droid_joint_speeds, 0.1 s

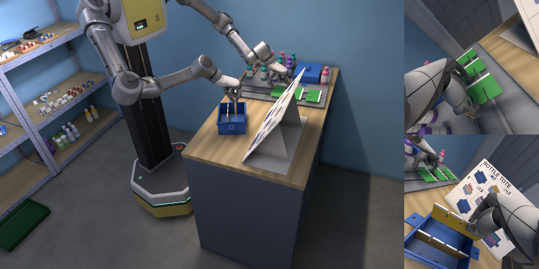R joints 50 28 -81 105 13 -59 66, 575 67 973, 9 7 -99, 81 57 11, 0, tips 17 43 133, 19 56 135, 7 49 68, -12 46 60. L joints 10 48 -34 92 13 -51 60, 593 448 861, 0 0 -100, -96 -30 0, 38, tips 13 -13 127, 16 -89 129, 7 -47 80, -11 -44 71. Torso joints 912. Base. Camera 1274 -843 1700, -57 54 -62, 75 66 -11

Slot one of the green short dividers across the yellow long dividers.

[0.05, 0.03, 0.04, -0.03, 0.25, 0.09, -0.04, 1.00, 0.000, 0.000, 0.000, 0.000, 0.000, 0.000, 0.000, 0.000, 0.000, 0.000, 0.000, 0.000, 0.02, -0.09, -0.02, -0.18, -0.06, 0.11, -0.01, 0.63, 0.000, 0.000, 0.000, 0.000, 0.000, 0.000, 0.000, 0.000, 0.000, 0.000, 0.000, 0.000, 0.001, 0.000, 0.000, 0.00]
